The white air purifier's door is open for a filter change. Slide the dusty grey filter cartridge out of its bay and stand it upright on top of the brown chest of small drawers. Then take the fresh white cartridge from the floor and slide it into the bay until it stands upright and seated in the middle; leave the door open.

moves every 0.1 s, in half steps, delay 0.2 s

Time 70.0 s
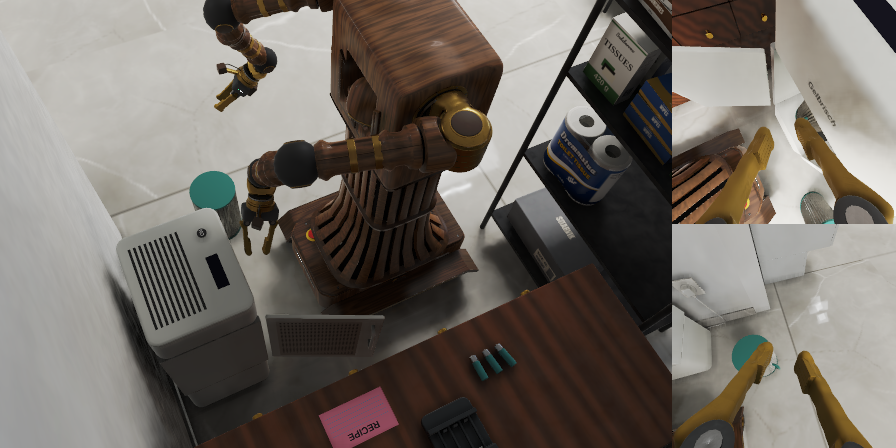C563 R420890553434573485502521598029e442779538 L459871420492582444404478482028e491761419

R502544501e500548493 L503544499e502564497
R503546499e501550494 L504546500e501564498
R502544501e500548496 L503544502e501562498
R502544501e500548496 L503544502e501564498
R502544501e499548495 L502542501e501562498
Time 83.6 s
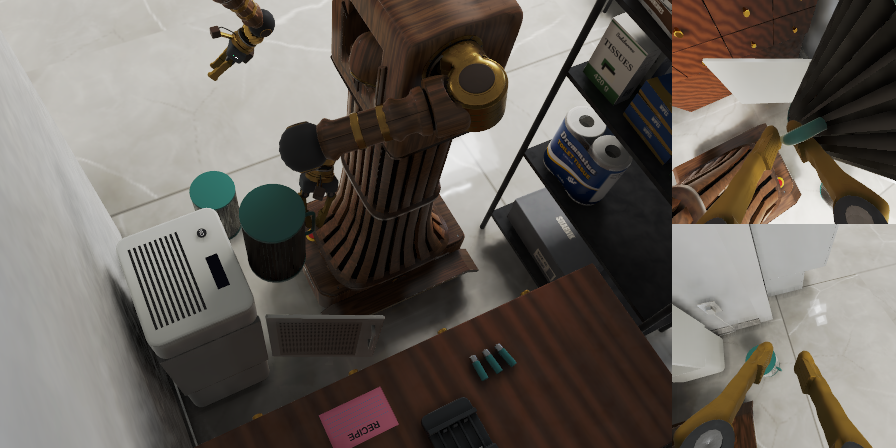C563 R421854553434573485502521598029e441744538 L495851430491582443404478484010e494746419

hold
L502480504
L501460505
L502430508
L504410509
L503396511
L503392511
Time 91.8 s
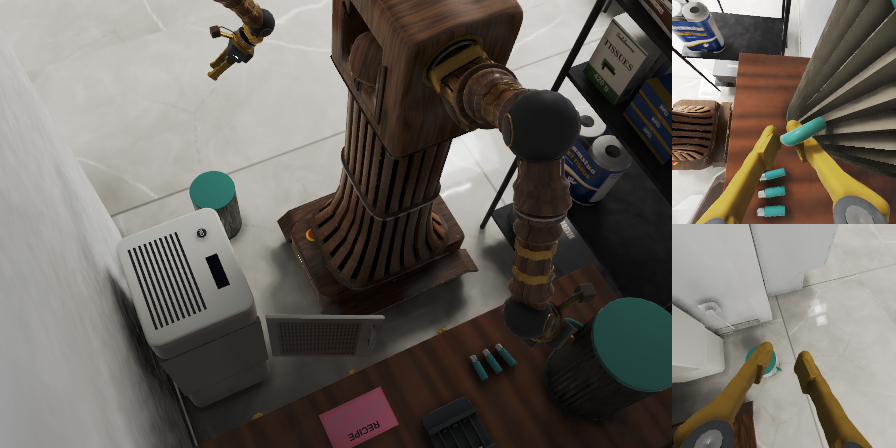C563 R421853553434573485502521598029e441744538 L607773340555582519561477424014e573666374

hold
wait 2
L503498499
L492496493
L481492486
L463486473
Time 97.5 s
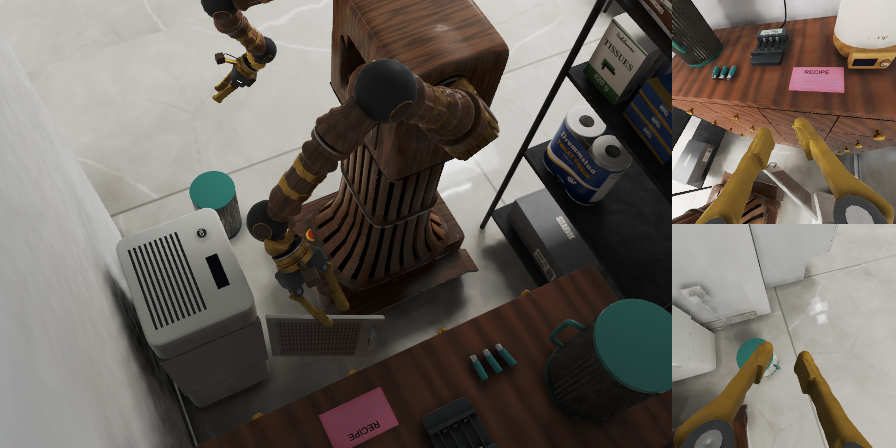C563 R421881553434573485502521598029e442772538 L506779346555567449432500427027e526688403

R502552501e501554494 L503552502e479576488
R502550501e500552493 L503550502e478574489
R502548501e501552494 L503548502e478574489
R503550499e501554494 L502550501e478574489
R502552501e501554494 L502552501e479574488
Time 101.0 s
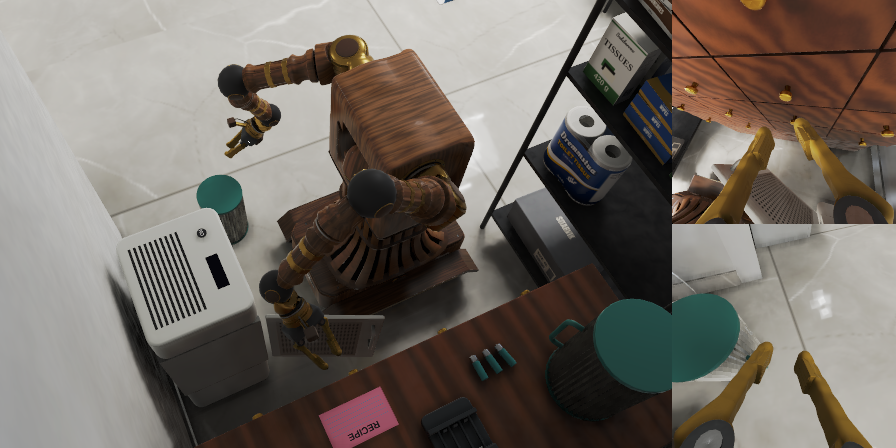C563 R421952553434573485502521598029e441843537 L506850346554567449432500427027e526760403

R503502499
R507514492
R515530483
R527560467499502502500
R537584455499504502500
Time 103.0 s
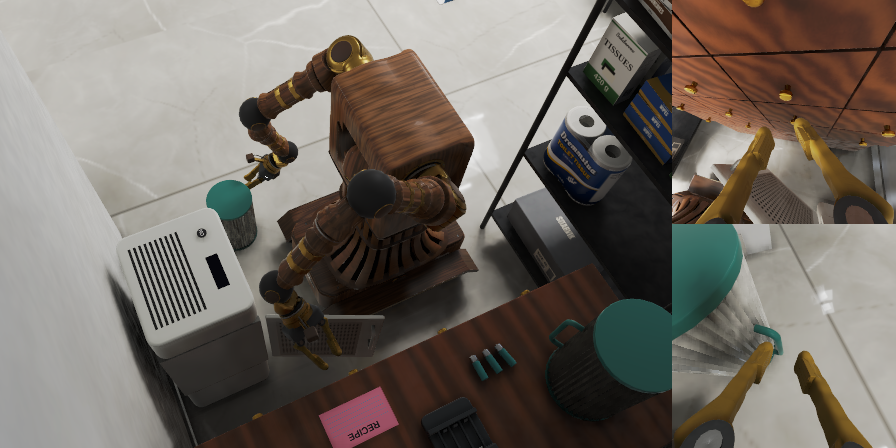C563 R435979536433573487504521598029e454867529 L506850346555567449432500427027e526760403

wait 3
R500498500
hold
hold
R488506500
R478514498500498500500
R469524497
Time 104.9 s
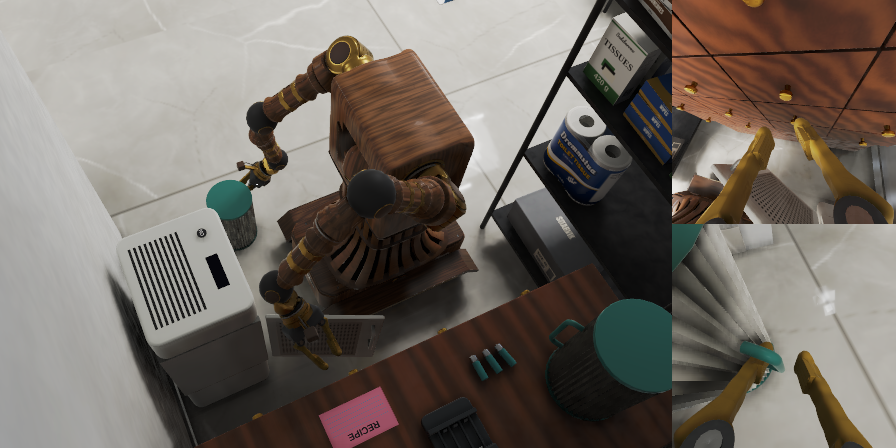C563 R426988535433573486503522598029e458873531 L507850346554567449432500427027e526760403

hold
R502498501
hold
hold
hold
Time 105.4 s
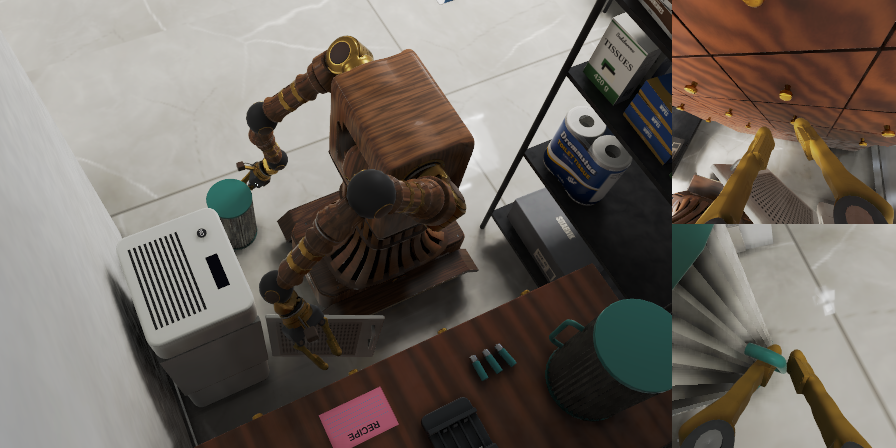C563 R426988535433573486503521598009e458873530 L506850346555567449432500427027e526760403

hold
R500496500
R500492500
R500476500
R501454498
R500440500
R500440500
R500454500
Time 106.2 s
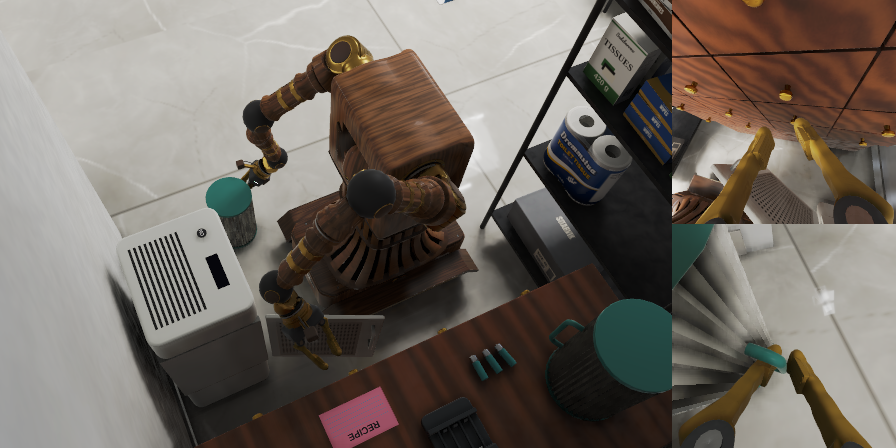C563 R426982535433573486503521598009e454868529 L506850346555567449432500427027e526760403

R500472500
hold
hold
hold
R506482494
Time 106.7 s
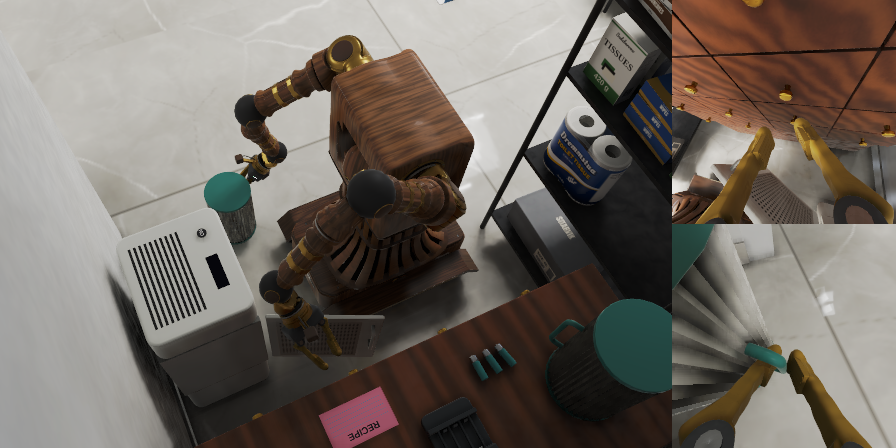C563 R425977535433573486503521598009e451863529 L506850346555567449432500427027e526760403

R510462487
R515436479e479452473
R519416472497500501500
R524406465
R526402462
R530404458
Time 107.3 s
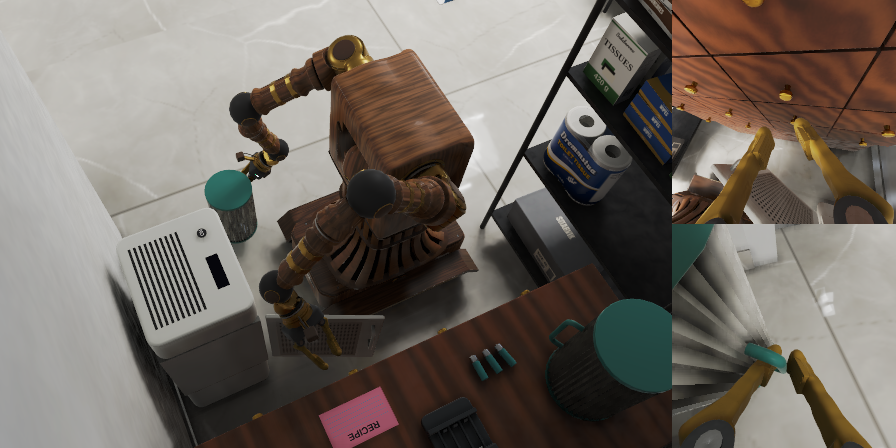C563 R428966531434573486503521598009e446852524 L506850346555567449432500427027e526760403

R535408451
R539414444
R542420439
R545428434
R546434428
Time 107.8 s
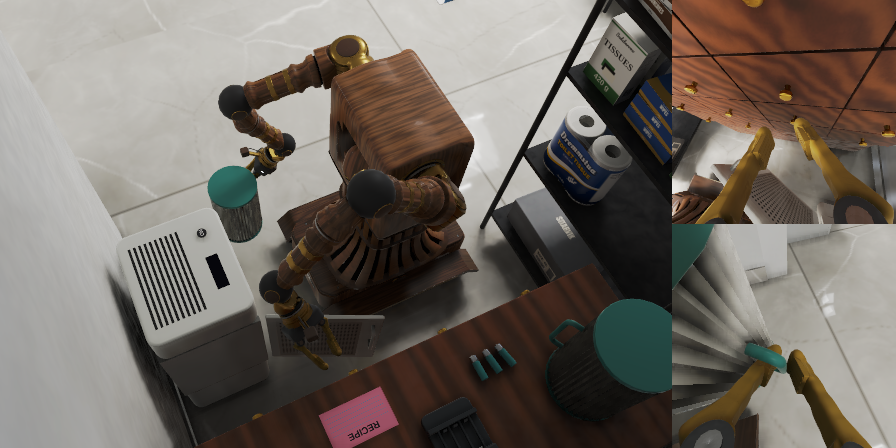C563 R435946521434573486503521598009e443836516 L506850346555567449432500427027e526760403

R548442421
R550450418
R550460413
R551472409
R550482406
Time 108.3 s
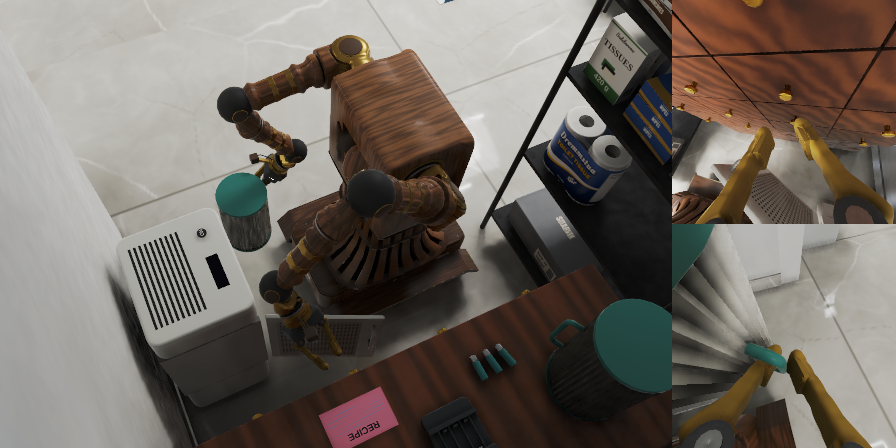C563 R445934505433573486503521598009e447828504 L506850346555567449432500427027e526760403

R549490404
R547496402
R547498402495500501500
R547498402e526520469
R547498402e520526479
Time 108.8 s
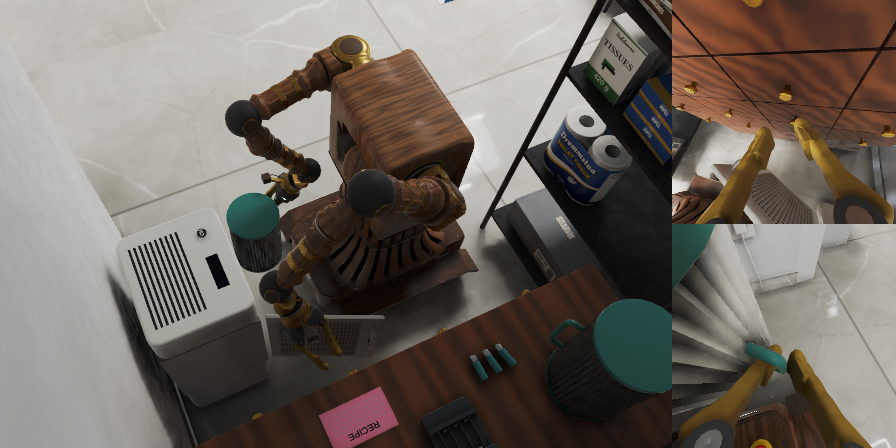C563 R455931484433573487503520598009e454827492 L506850346555567449432500427027e526760403

R547500402e511538493
R546498401e506544501
R539500402e509548501
R525500398e512548500
R503500399e508540502
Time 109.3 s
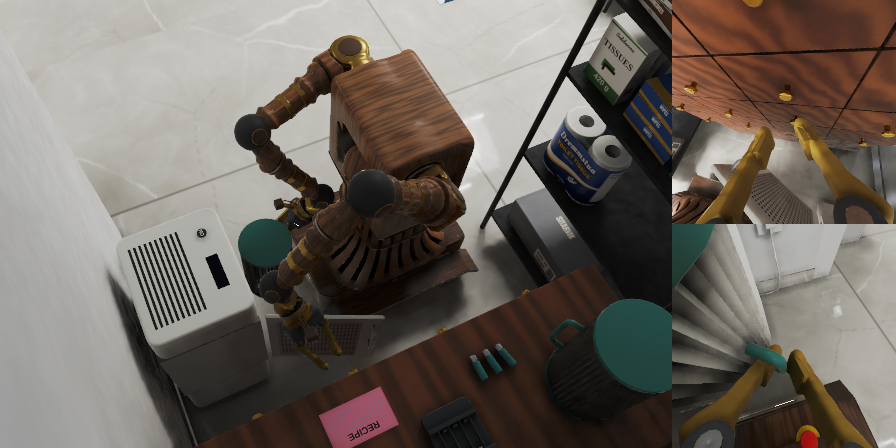C563 R465932463433573486503521598009e458835488 L506850346554567449432500427027e526760403

R478500402e506526501
R449502415
R430502427
R414502441
R406502447
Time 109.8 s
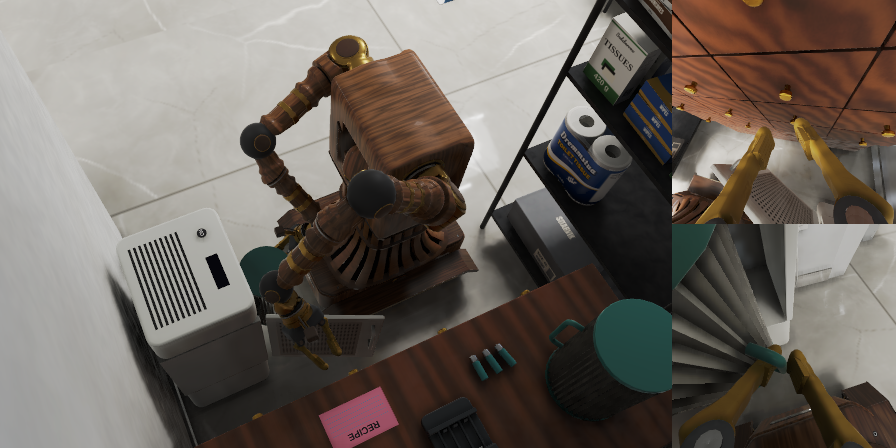C563 R462933443433573487503521598009e461839487 L506850346554567449432500427027e526760403

R402502453
R401502454
R407502457
R412502463497500501500
R422500467
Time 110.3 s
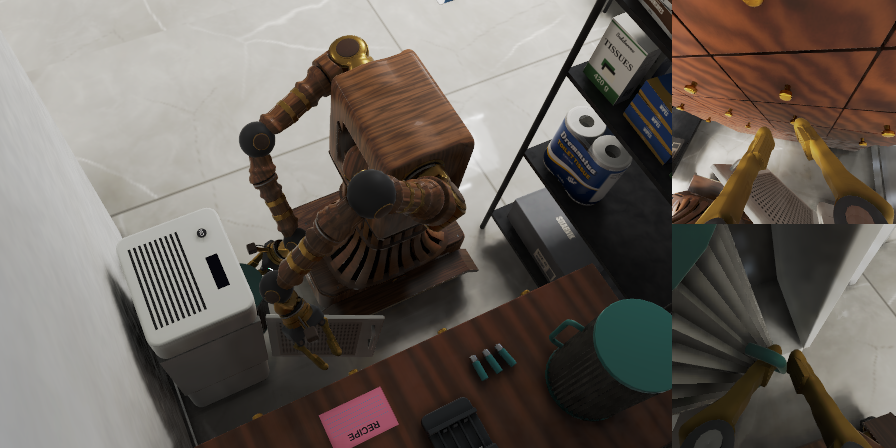C563 R442934431433573486503521598009e460839488 L506850346554567449432500427027e526760403

R427500470
R432500470
R437502473
R453508481
R473512491
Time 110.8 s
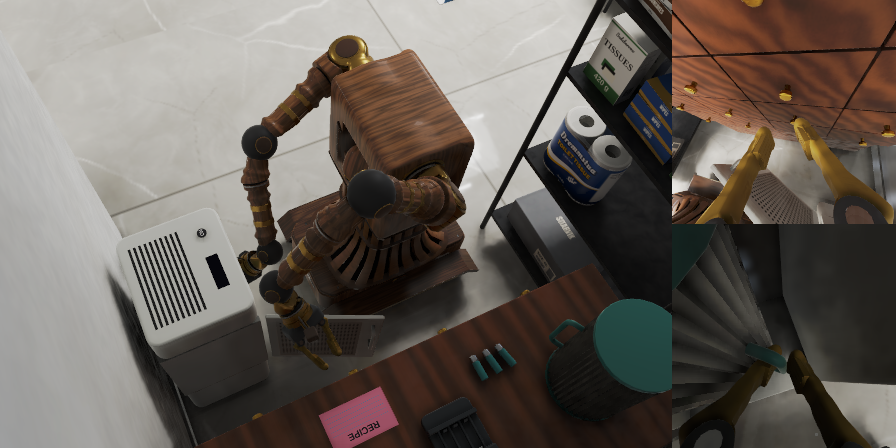C563 R426936424434574487504521598009e462843487 L506850346554567449432500427027e526760403

R489510498
hold
hold
hold
R502494504
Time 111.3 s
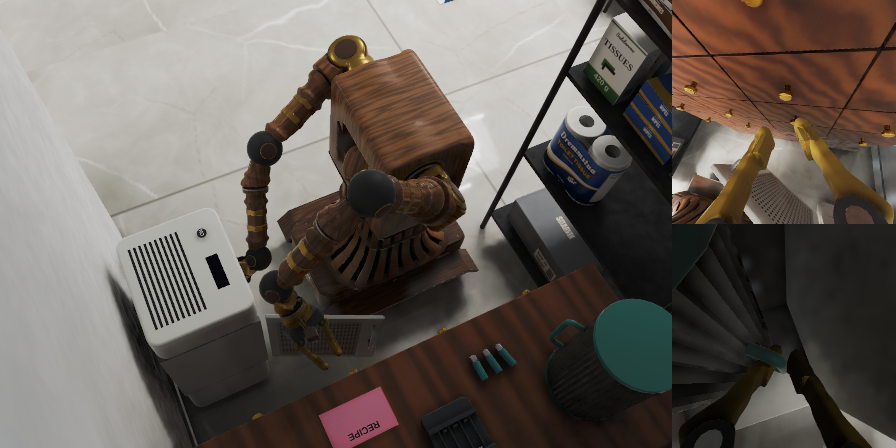C563 R421938421433573486503522598009e464846486 L507850346554567449432500427027e526760403

hold
hold
hold
R503496502500500500518
hold
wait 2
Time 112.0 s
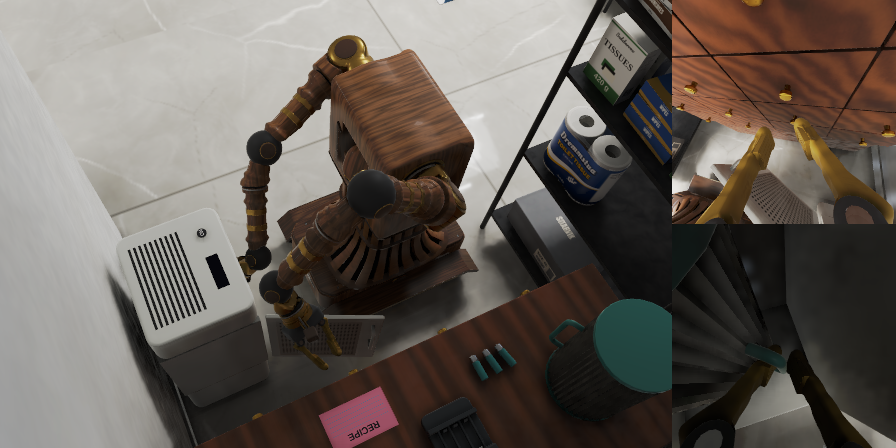C563 R421938421433573486503521598013e464846486 L506850346555567449432500427027e526760403

R502498504
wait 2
R508496502
R515496502
R534492502
R553488502
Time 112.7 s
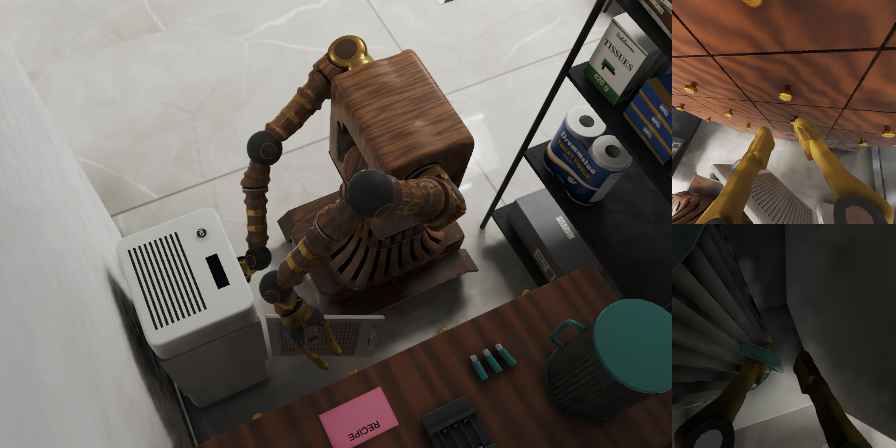C563 R421938421433573486503521598027e464846486 L506850346555567449432500427027e526760403

R566484503
R574482505e505500491
R575476520e490498508
R574470540e478492517
R568464562e466478529
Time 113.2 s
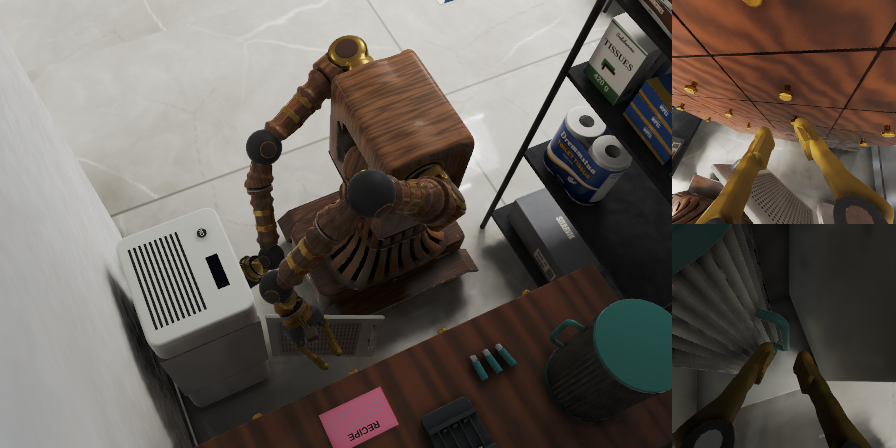C563 R433936421433573486503522598027e464842485 L507850346555567449432500427027e526760403

R561460577e462468531
R547468573e469474528
R532476559e478482521
R518486536e490498513
hold
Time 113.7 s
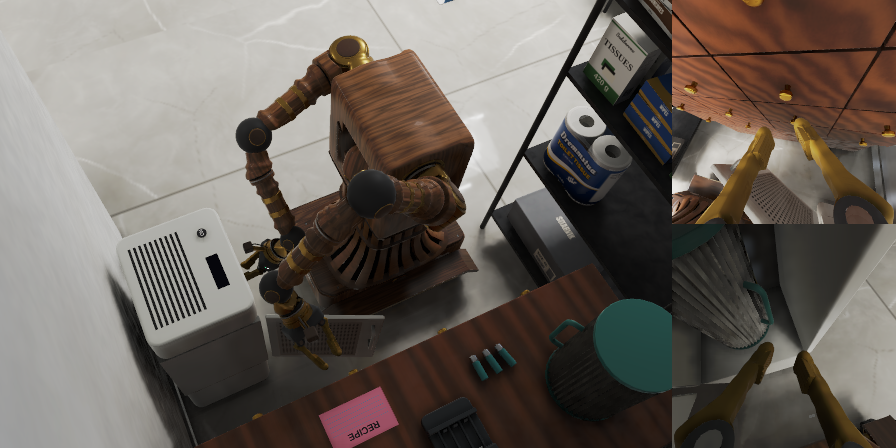C563 R446929434433573485503522598027e456835491 L507850346555567449432500427027e527760403

R503496507
hold
hold
hold
hold
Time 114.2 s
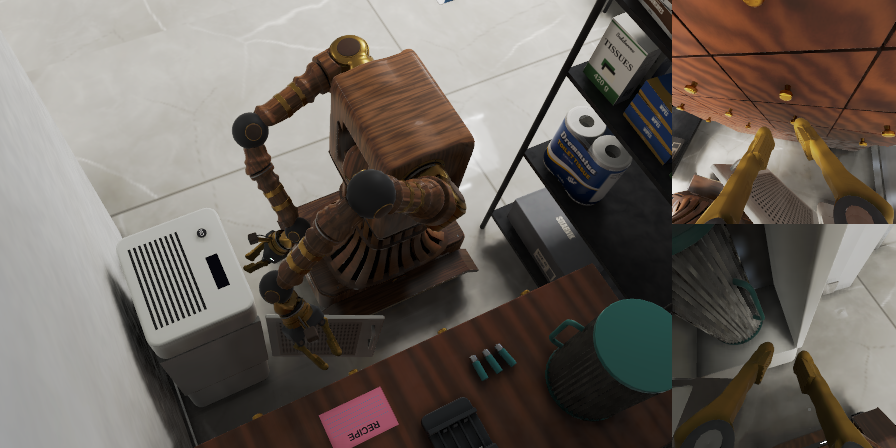C563 R447927437433573486503522598027e456835492 L507850346555567449432500427027e526760403

hold
hold
hold
hold
hold
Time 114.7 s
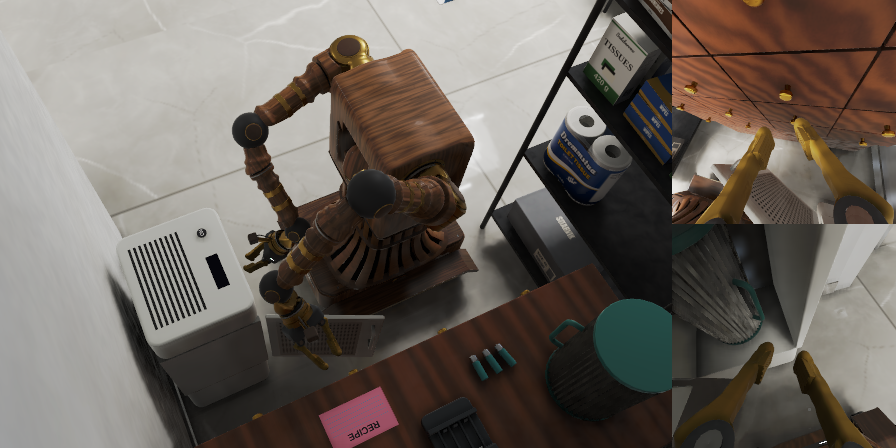C563 R447927437433573486503521598027e456835492 L507850346555567449432500427027e526760403

done
